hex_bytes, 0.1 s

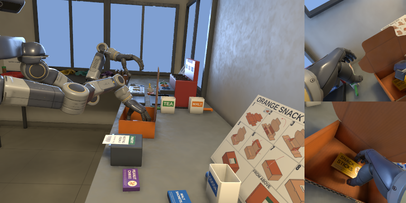R -51 398 1051, 0 100 0, 100 0 -1, 74, tips 15 2 124, 21 91 125, 4 91 125, -12 92 122, -27 91 109. L -88 155 1246, 52 81 -27, -82 56 10, 62, tips 15 -8 125, 21 -86 126, 4 -86 126, -12 -86 121, -27 -88 109. Base. Camera 1204, 1 25 97, 100 -6 0

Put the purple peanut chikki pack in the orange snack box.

7F27F470E8008008003B07FF80C800800800800800800800800800800800800800800800800800800800597800800800800800800800800800800800800800800800800800800
